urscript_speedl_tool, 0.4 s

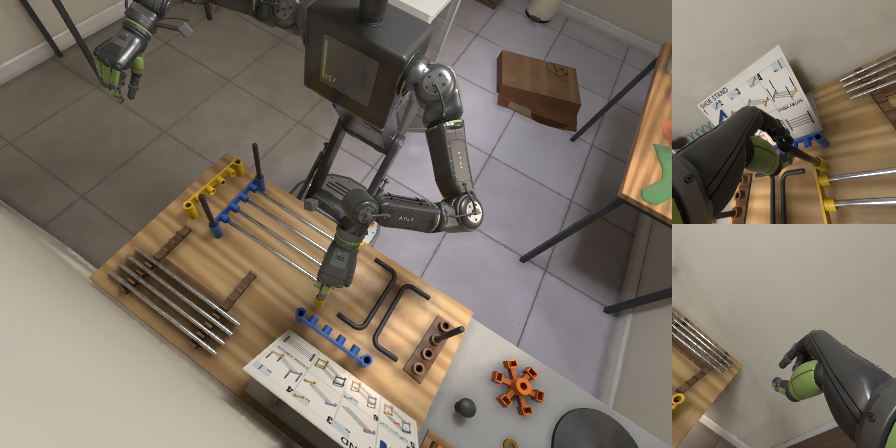R -420 633 632, -23 91 -35, -35 -42 -84, 7, tips 15 31 125, 16 63 125, 6 43 74, -10 40 66, -22 39 59. L 65 814 263, -4 100 -3, 32 4 95, 8, tips 15 -35 124, 24 -58 126, 6 -59 125, -10 -43 58, -21 -39 54. Base. Camera 1037, 10 89 45, 99 -11 0

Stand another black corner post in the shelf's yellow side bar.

speedl(in_tool([0.000, 0.000, 0.000, 0.00, 0.00, 0.00]), a=5) # right
rq_move(237) # right
set_thumb([0.000, 0.000, 0.000]) # right
set_index([0.000, 0.000, 0.000]) # right
set_middle([0.000, 0.000, 0.000]) # right
set_ring([0.000, 0.000, 0.000]) # right
set_little([0.000, 0.000, 0.000]) # right
speedl(in_tool([0.002, 0.000, 0.000, 0.00, 0.00, 0.00]), a=5) # left
rq_move(212) # left
set_thumb([-0.002, 0.028, 0.006]) # left
set_index([0.002, -0.019, 0.003]) # left
set_middle([0.001, -0.018, 0.004]) # left
set_ring([0.000, 0.000, 0.000]) # left
set_little([0.000, 0.000, 0.000]) # left
set_base([0.000, 0.000, 0.000])
